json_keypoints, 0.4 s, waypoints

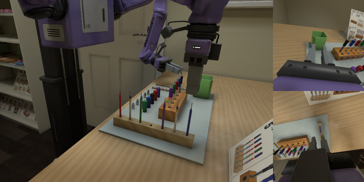R 602 -261 178, 0 0 -100, -4 -100 0, 19. L 494 165 109, 93 -29 -21, -30 -95 0, 23. Base. Camera 630 -701 333, -36 86 -37, 92 39 2
{"right": {"points": [602.8, -261.7, 297.7, 603.3, -242.2, 177.8, 601.6, -280.6, 177.7]}, "left": {"points": [382.1, 199.9, 134.3, 487.7, 144.5, 109.2, 500.5, 185.5, 109.1]}, "base": [0.0, 0.0, 0.000]}

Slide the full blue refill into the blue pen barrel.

{"right": {"points": [607.5, -271.7, 240.2, 608.2, -252.8, 120.2, 606.5, -291.2, 120.3]}, "left": {"points": [382.1, 200.0, 134.2, 487.8, 144.7, 109.2, 500.5, 185.6, 109.0]}}
